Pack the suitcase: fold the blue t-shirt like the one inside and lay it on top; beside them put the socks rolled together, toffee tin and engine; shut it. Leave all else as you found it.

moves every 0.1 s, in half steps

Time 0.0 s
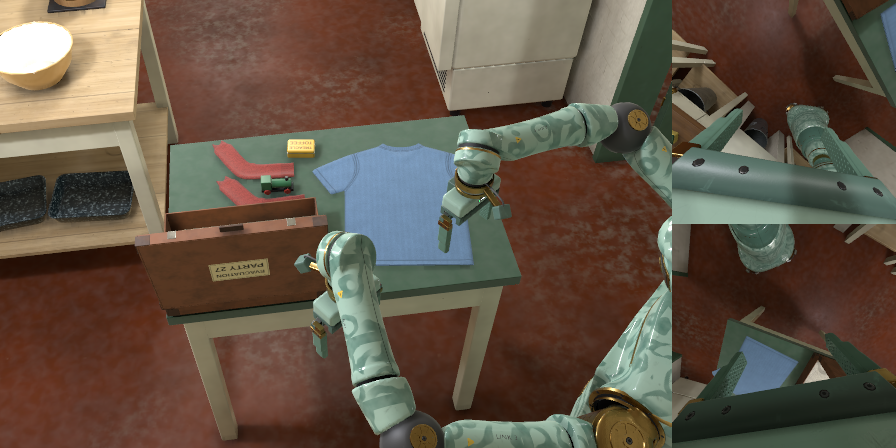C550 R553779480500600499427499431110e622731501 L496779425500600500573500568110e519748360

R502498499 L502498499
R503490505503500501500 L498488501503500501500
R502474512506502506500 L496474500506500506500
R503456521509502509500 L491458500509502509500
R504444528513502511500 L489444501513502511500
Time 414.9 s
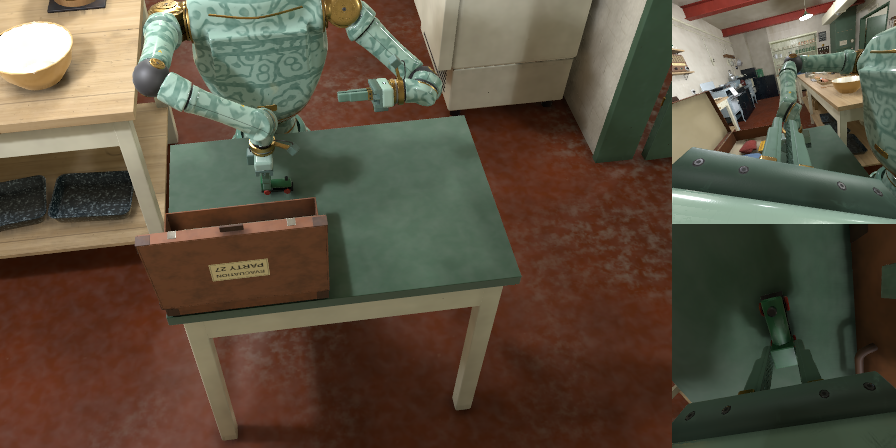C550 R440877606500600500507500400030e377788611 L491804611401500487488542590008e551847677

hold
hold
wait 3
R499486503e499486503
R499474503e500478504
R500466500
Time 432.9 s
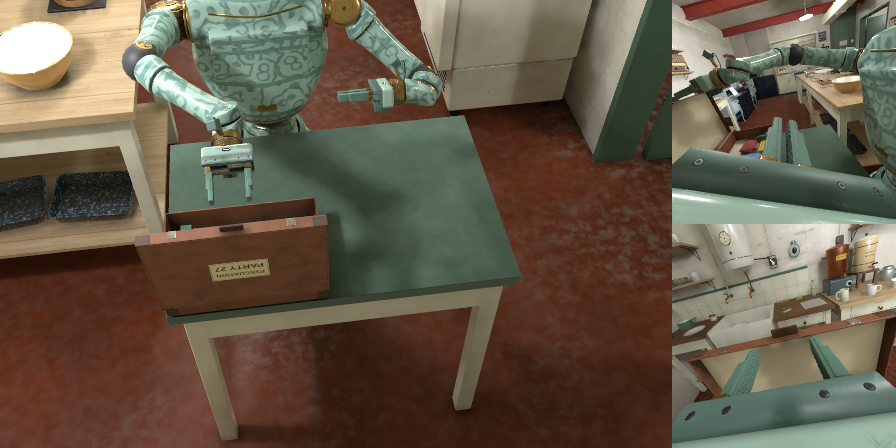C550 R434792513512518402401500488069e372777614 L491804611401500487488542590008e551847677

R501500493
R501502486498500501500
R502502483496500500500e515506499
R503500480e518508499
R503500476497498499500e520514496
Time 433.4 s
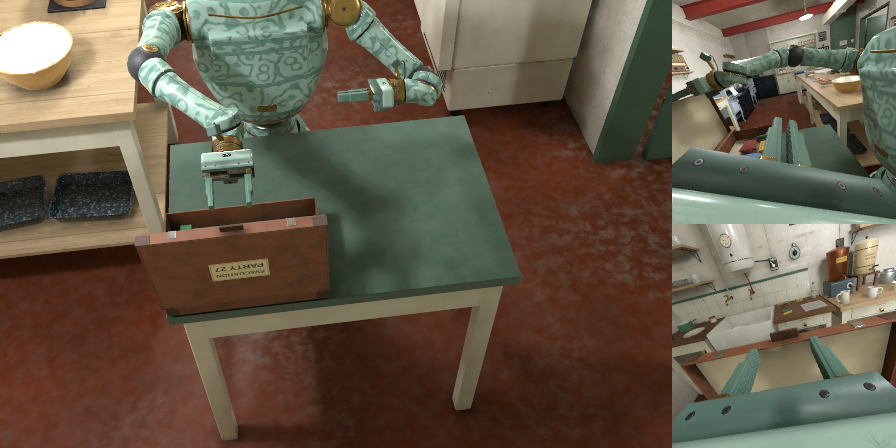C550 R434793509512516402401500488069e376780613 L491804611401500487488542590008e551847677

R502502474496498500500e524518494
R502506474496500500500e528518496
R503502473496500500500e533518498
R503502473e536522499
R503504473497500499500e541524500
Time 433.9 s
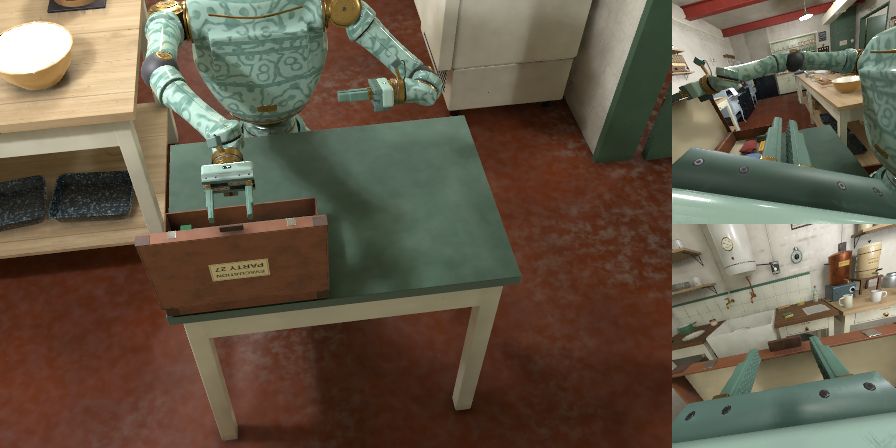C550 R435794502513513402401499487069e384785613 L491804611401500487488542590008e551847677

R504502475e544526501
R505500479497500499500e543524504
R502500483
R502500487
R501500490
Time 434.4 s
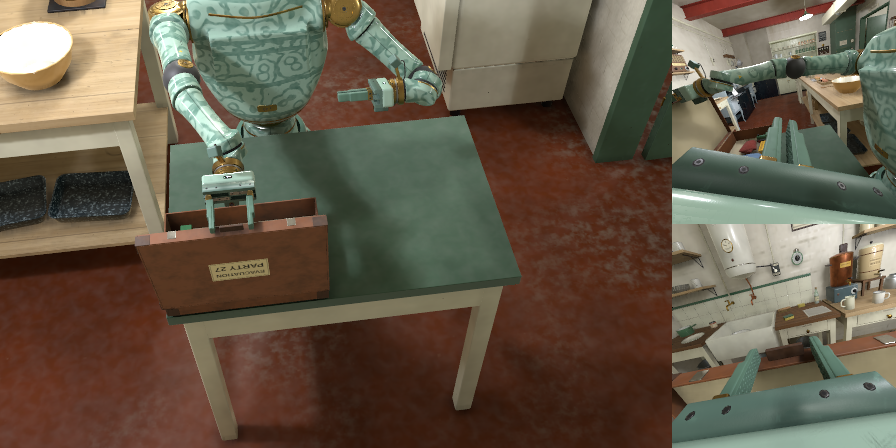C550 R436795495513511402401500487069e395791614 L491804611401500487488542590008e551847677

hold
hold
R498498501
hold
hold
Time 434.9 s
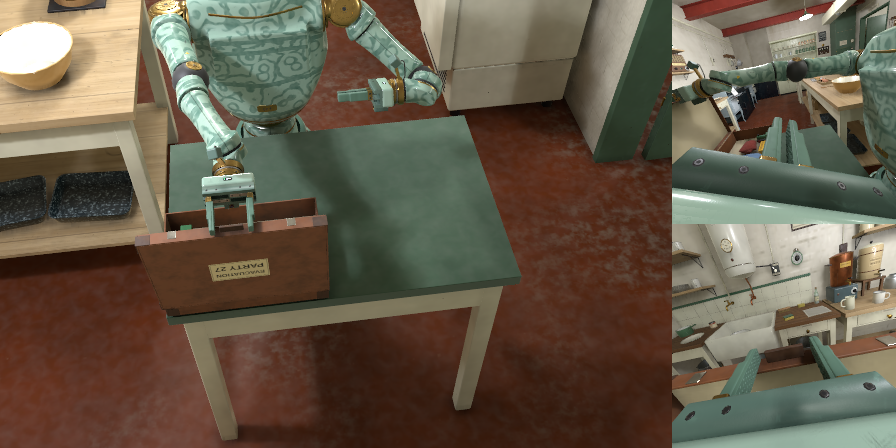C550 R436796494513511401401500487069e399793615 L491804611401500487488542590008e551847677

R502498504497500499497
R500498504
R497498504
R497498504499500498497
hold
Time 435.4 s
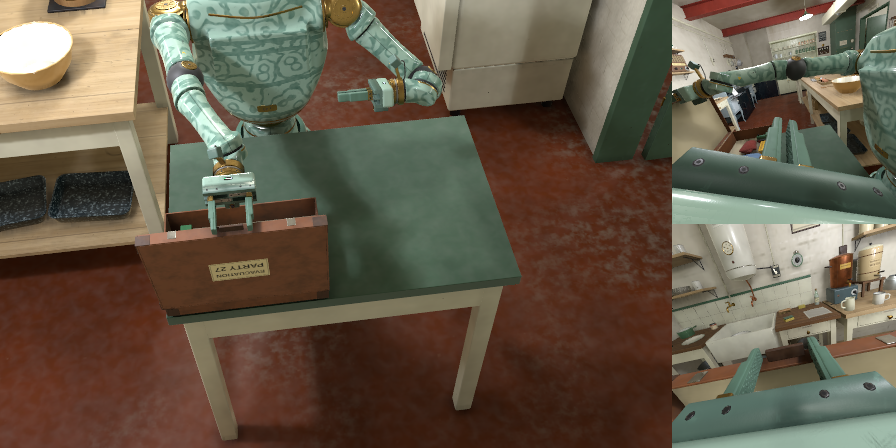C550 R436795495513510401401500487063e396792614 L491804611401500487488542590008e551847677

R498498501500500500497
hold
R500500500500500500497
hold
R501500502500500500497
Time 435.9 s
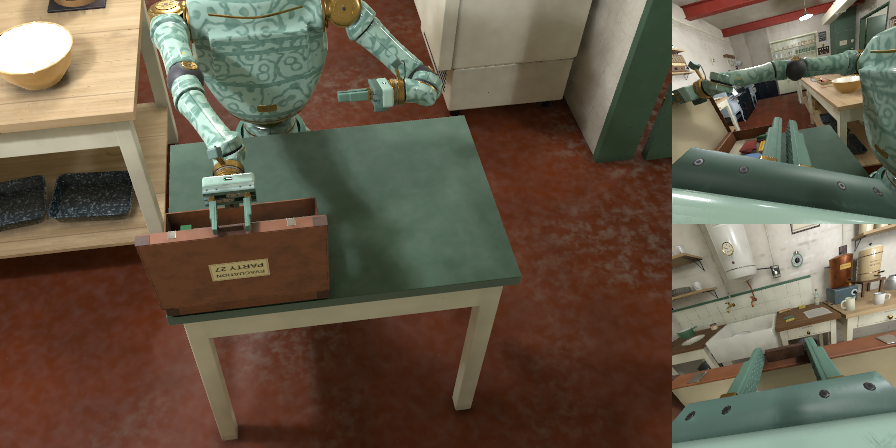C550 R436796495513510401401500487057e396792614 L491804611401500487488542590008e551847677

R501498502
R499498503500500500497
hold
R501498502500500500497
hold
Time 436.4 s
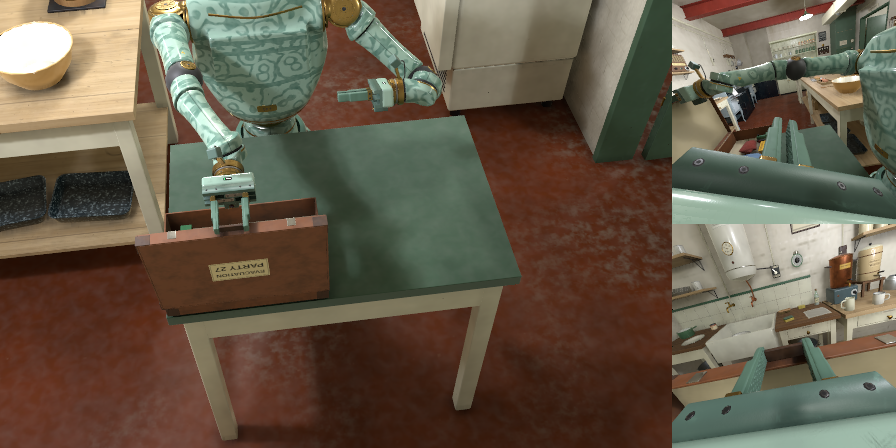C550 R435796495513510401401500487050e396792614 L491804611401500487488542590008e551847677

R501498502500500500497
hold
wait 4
R502498508503500501500
R499496514505500502500
R499496523507500501500
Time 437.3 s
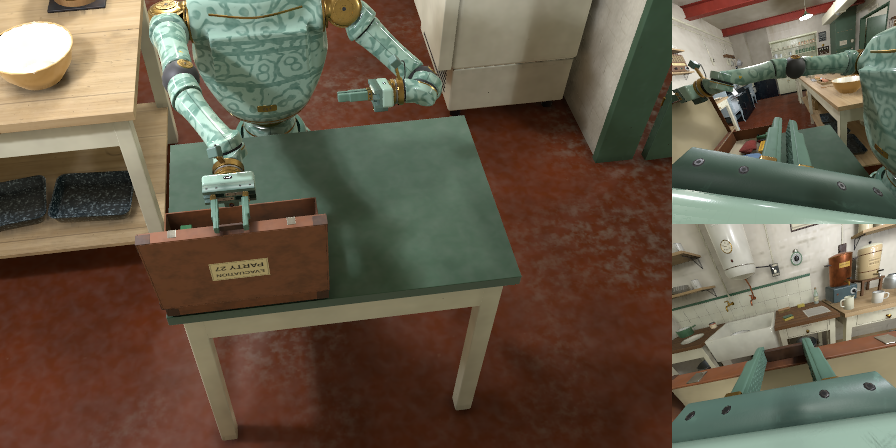C550 R435795496513512401401500487050e393790613 L491804611401500487488542590008e551847677

R498496529508500502500
R498498533508500502500
R497498536510498501500
R497500540513498502500e458458507
R495502544513500502500e465456508
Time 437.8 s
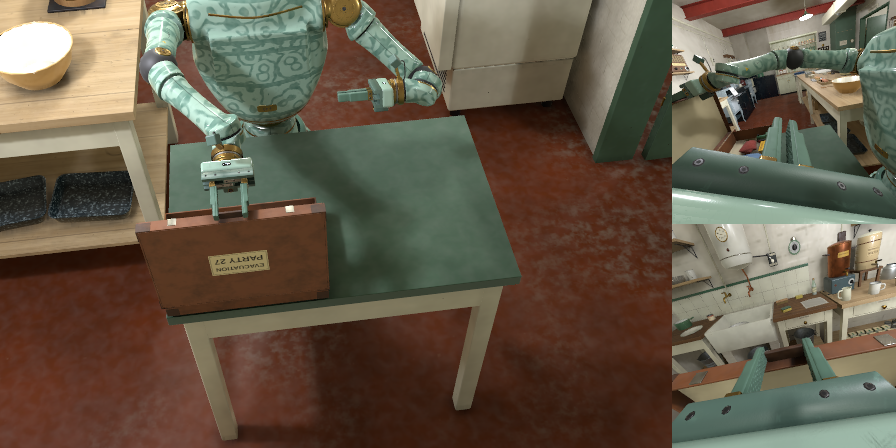C550 R434794505512520403401500487050e381780613 L491804611401500487488542590008e551847677

R495504546514500504500
R494506547515498503500
R493508550515498503500
R494512551516498505500
R493514550518500504500
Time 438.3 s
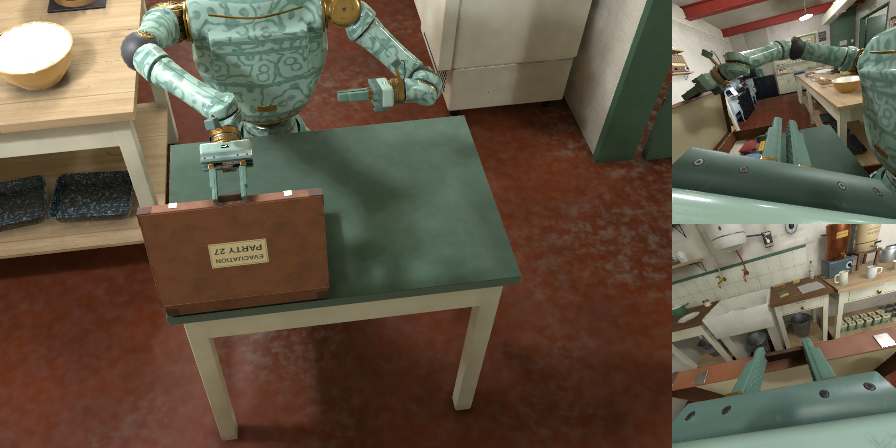C550 R433795518512532406401501487050e372771616 L491804612401500487488542590008e551847677

R493516550518500504500
R493518550515500503500
R493520550511500503500
R492522548511500503500e483476514
R494522547511500503500e483482511
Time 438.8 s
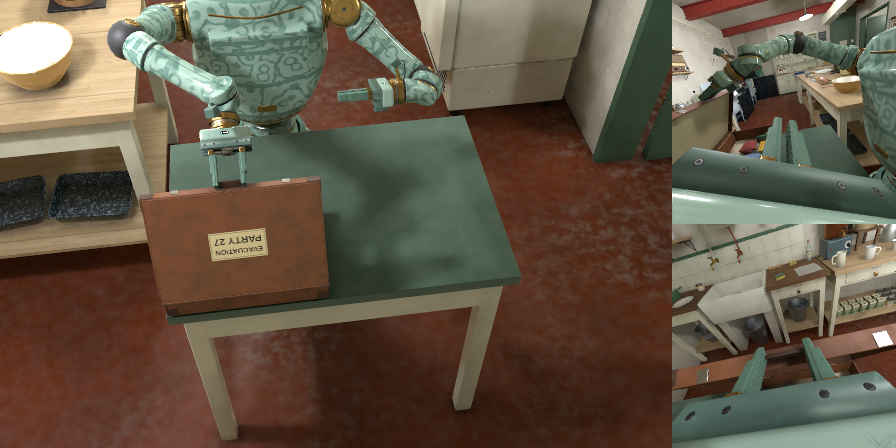C550 R431799531512542410401501487050e365764620 L491804611401500487488542590008e551847677

R494524542511500503500e484488509
R493524541508500502500
R493524538506500503500
R494524535508500502500
R495522532508500502500
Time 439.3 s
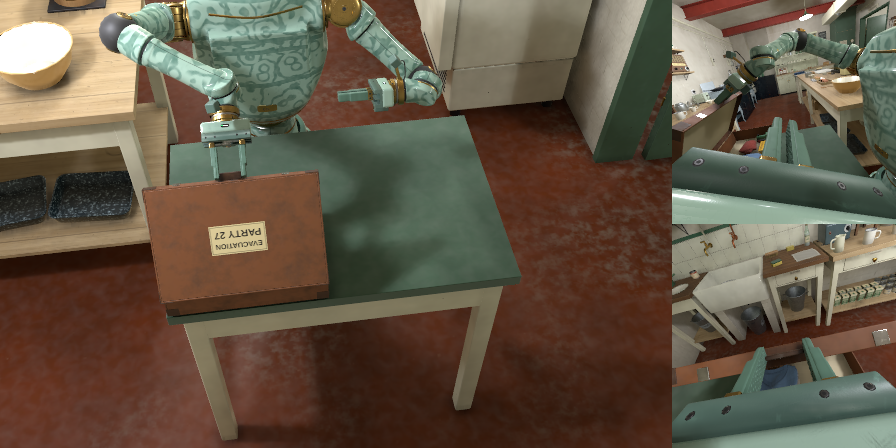C550 R430805543512549413401501487050e360762622 L491804611401500487488542590008e551847677

R495520528506500503500
R496518525506500503500
R495516521
R496514518504500503500
R496512514
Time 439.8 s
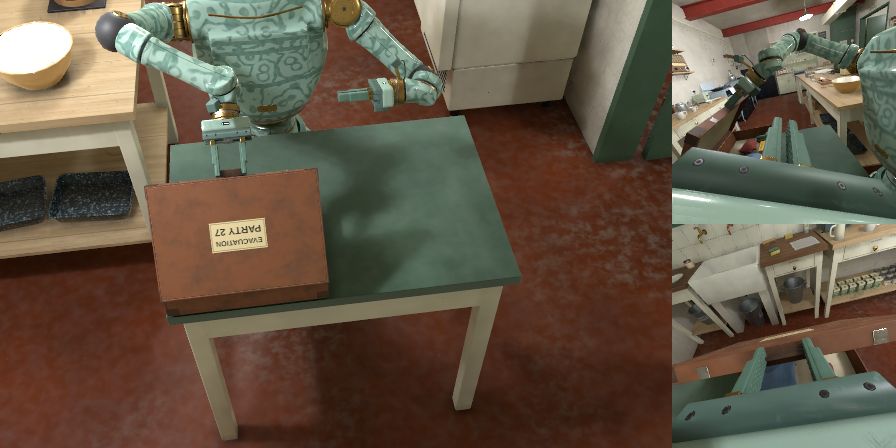C550 R429810550512553416401501487050e358762623 L491804611401500487488542590008e551847677

hold
R498502501
hold
hold
R497504504502502504500
R495508507504502503500
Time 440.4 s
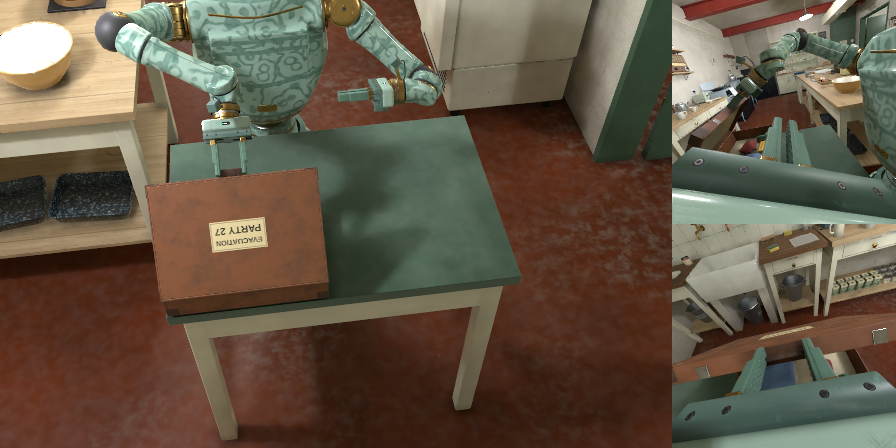C550 R428812551511554416401500487050e358762623 L491804611401500487488542590008e551847677

R495512512504502503500
R494516517504502503500
R493520520506502503500
R494522522e502494504
R493526524505500502500
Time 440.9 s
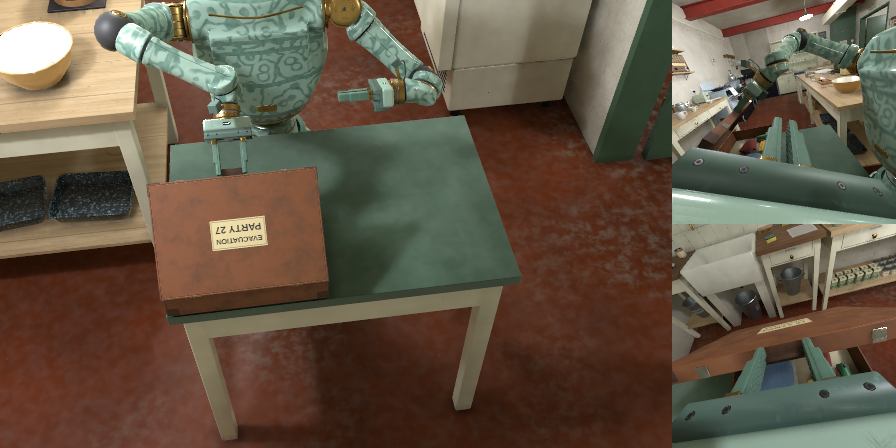C550 R428817556511557418401500487050e358761623 L491804611401500487488542590008e551847677

R492530527505500502500
R493534529505502504500
R493536529505502504500
R493538529
R492538527505502502500
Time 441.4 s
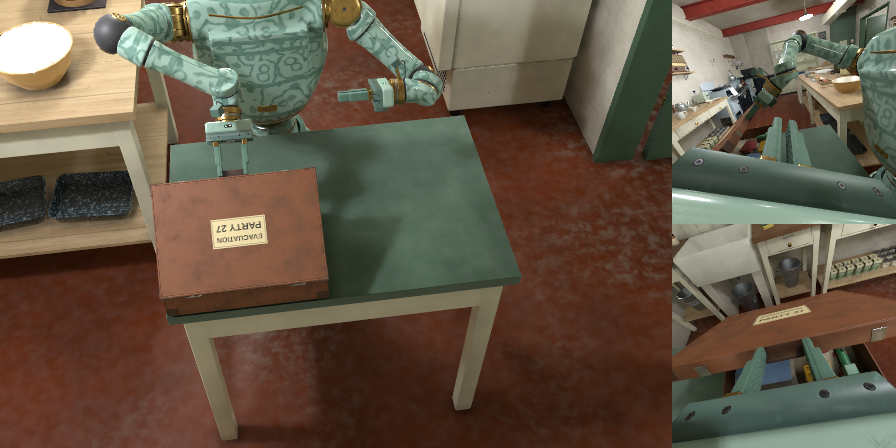C550 R427826564510560421401500487050e357763622 L491804611401500487488542590008e551847677

R492540527
R492542527505500502500
R494544526505502502500e508506493
R493544524505502502500
R494542522504502503500
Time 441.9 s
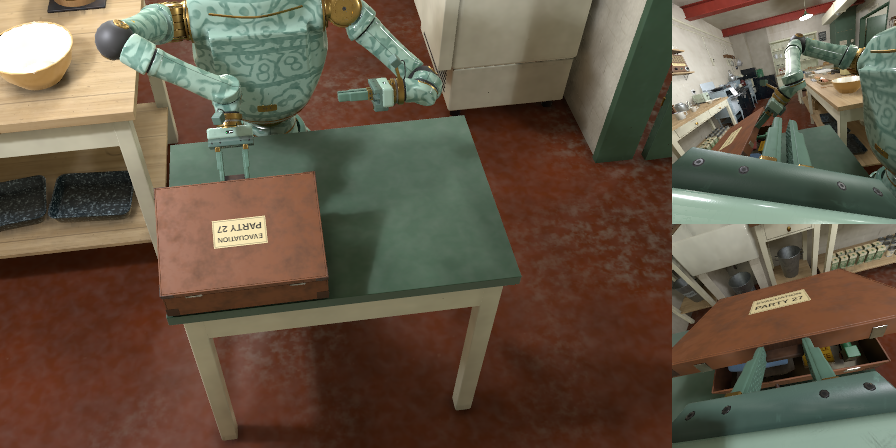C550 R426836570511563423401500486050e358766620 L491804611401500487488542590008e551847677

R493544520505502504500
R494542517504504503500
R494540515505504502500
R495536512
R494534510504502503500
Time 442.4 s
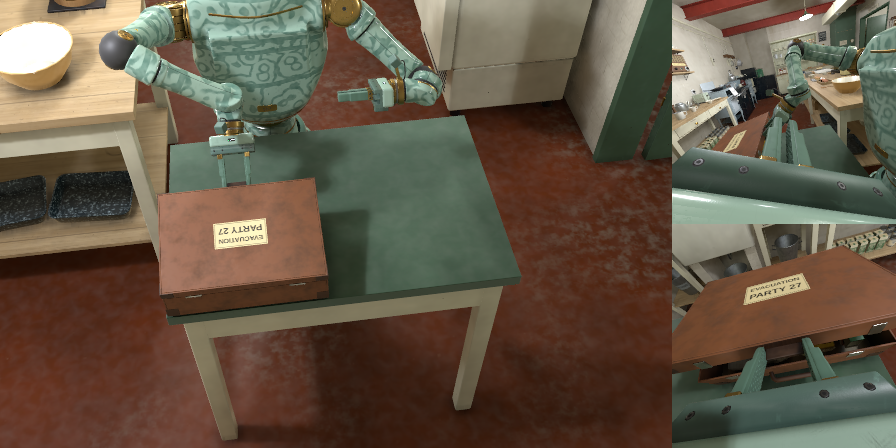C550 R425848575510566425401500487050e359771617 L491804611401500487488542590008e551847677

R495528507
R496524505504502503500
R496518505
R496514502
R496508500
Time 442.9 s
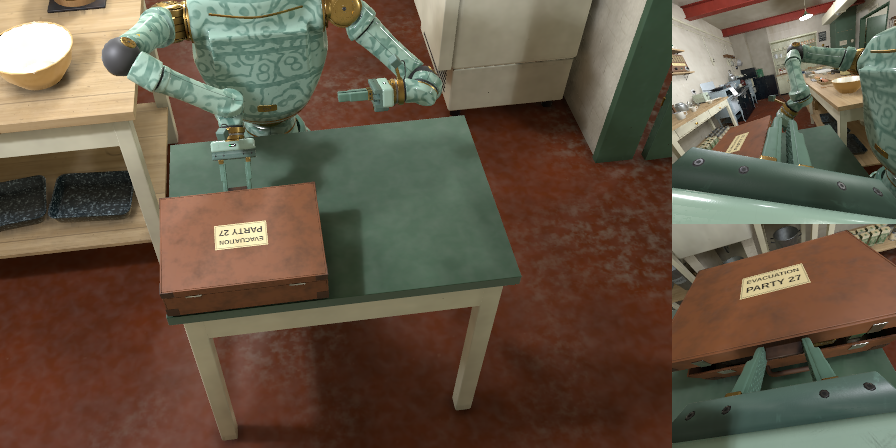C550 R425853576510568427401500486050e360775616 L491804611401500487488542590008e551847677

hold
hold
R497502499
R496506497500504500500e509496500
R496510497e512502498
R496510497
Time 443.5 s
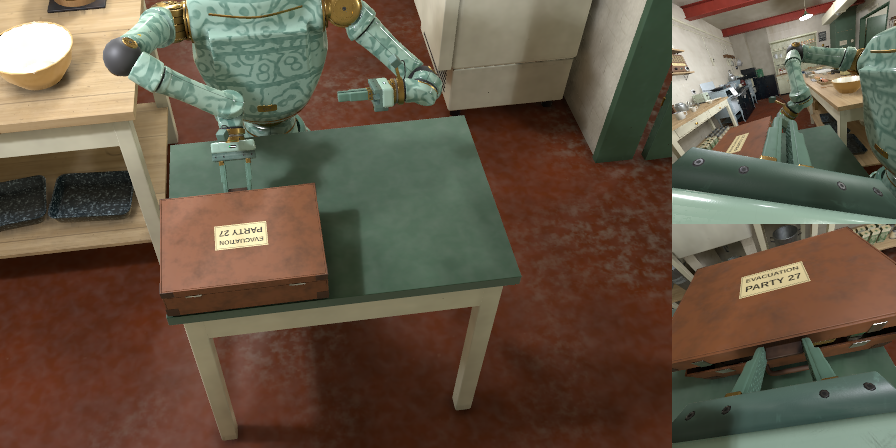C550 R425855576510568427401500487050e361775616 L491804612401500487488542590008e551847677

R497510499501504502500
R497510499
R499512498
R499512498
R499510498
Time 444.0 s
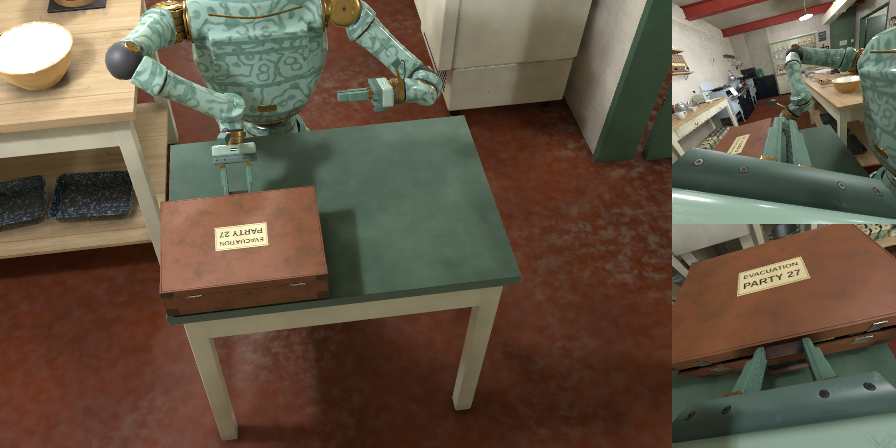C550 R425858577509568427401500487050e362777615 L491804612401500487488542590008e551847677

R501510497502504499500
R501510497
R500496500500500500500
R501492497
R501494497498502501500
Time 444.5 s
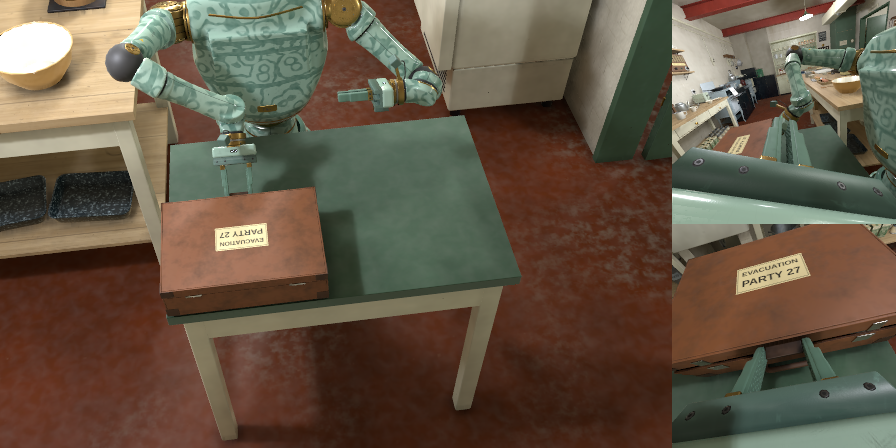C550 R425859577509569428401500487050e362778614 L491804611401500487488542590008e551847677

hold
hold
hold
R501498497
R501502497
R501504497500502500500
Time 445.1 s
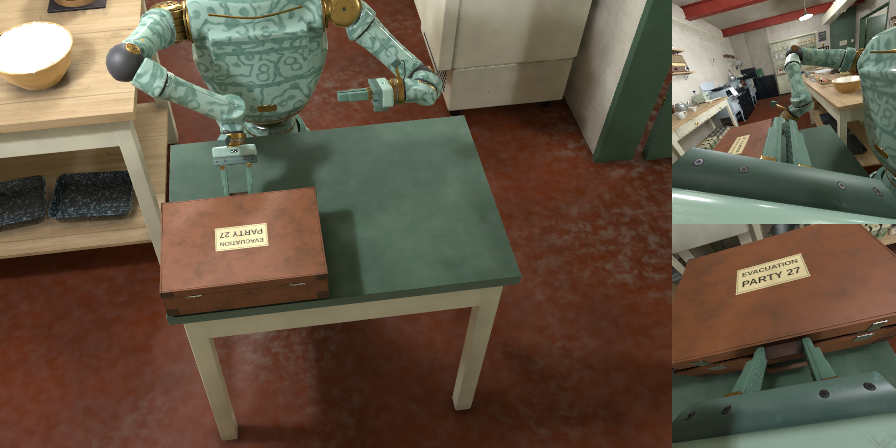C550 R425859577509569428401499487050e362778614 L491804611401500487488542590008e551847677

R500504500
R500504500
R500506500
R500506500
R500504500
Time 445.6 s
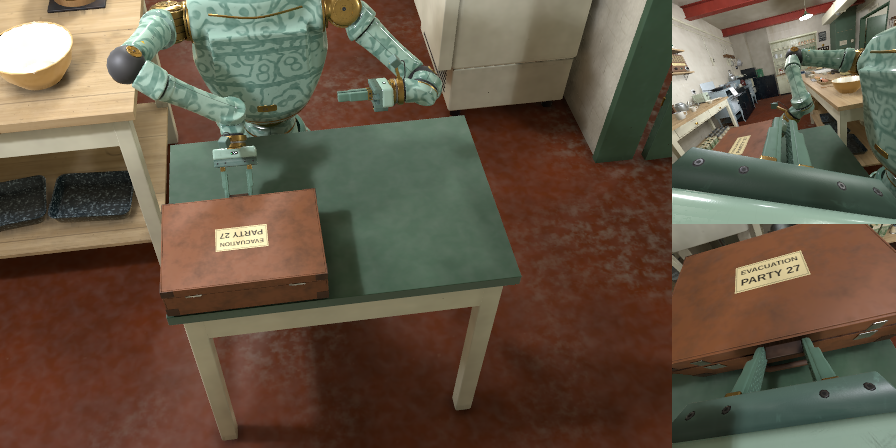C550 R425861577509569428401500487050e363780614 L491804611401500487488542590008e551847677

R501504497
R501504497
R501504497
R501504497
R501504497
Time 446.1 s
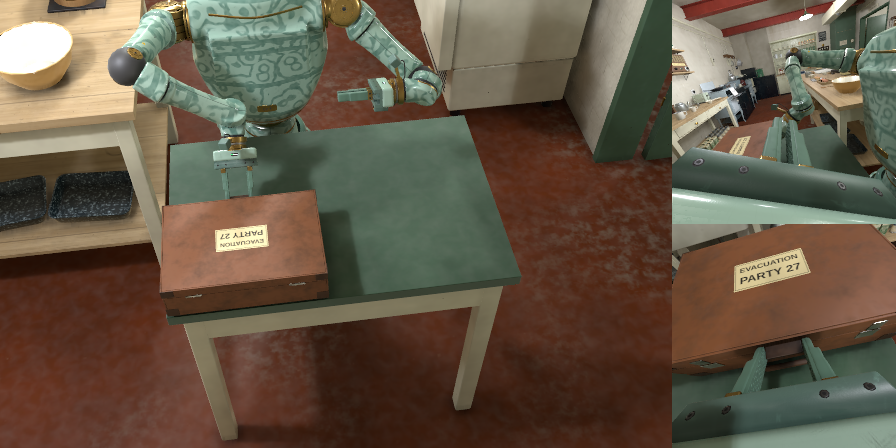C550 R425863577509569428401499487050e363781614 L491804612401500487488542590008e551847677

R501506497
R500500500500500500500
hold
hold
R501500497500502500500
